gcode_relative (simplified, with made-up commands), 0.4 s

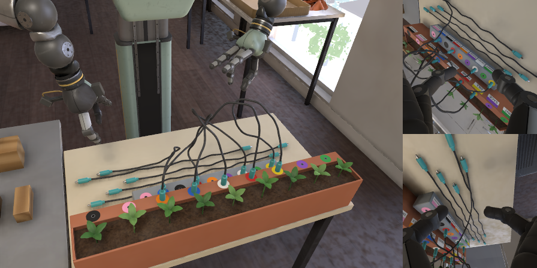R 471 -259 164, 5 26 -97, -97 23 1, 50, tips 0 -41 140, 23 103 129, 0 27 131, -23 99 132. L 471 136 247, 31 -49 -82, -25 79 -57, 53, tips 0 43 145, 23 -100 131, 0 -27 147, -23 -102 129. Base. Camera 1162 -278 711, -70 32 -64, 36 93 7

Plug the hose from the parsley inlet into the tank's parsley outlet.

T1 G91 G1 X-10.3 Y-5.1 Z-37.3 A-6.8 B0.8 C7.8 S29.9
T1 M100 (thumb) 0.0 11.5 -5.2
T1 M100 (middle) 0.0 -2.1 0.5
T2 G91 G1 X-9.0 Y-58.8 Z0.7 A-7.0 B8.5 C14.1 S31.6
T2 M100 (thumb) 0.0 -12.6 -0.1
T2 M100 (middle) 0.0 0.9 0.0
